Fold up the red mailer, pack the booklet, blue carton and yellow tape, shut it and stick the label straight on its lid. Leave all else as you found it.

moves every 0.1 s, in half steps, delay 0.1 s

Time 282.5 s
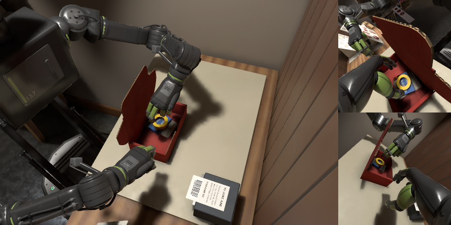C555 R473692337515596522556473579061t515509624i523585626m506584625r490540566l478539559e383671291 L483695390487599509556500583070t515496624i524411626m506411625r490459566l479460559e481681465

hold
L497498499i499499500m500501500
Lt500504500i497495500m499513497
Lt500509500i495489500m498534482
Lt500514499i493486498m499540463
Lt500512499i494490498m501530459
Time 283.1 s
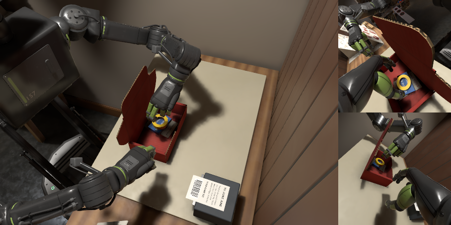C555 R473692337515596522556473579061t515509624i523585626m506584625r490540566l478539559e383671291 L483695390487599509556500583069t515500625i521405626m505427620r490459566l479460559e481681465

Lm501512472
hold
Lm501501494
Lm500500495
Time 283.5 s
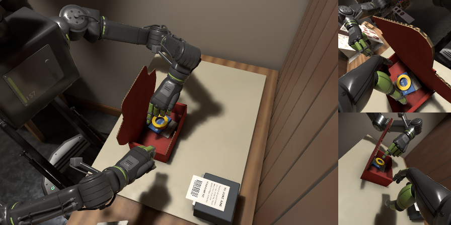C555 R473692337515596522556473579061t515509624i523585626m506584625r490540566l478539559e383671291 L483695390487599509556500583072t515512623i515394624m506456579r490459566l479460559e481681465

Ri500501500m500499500
Rt500495501i499506501m499489497
Rt500488501i496514500m498468479
Rt500482499i494517498m499463461
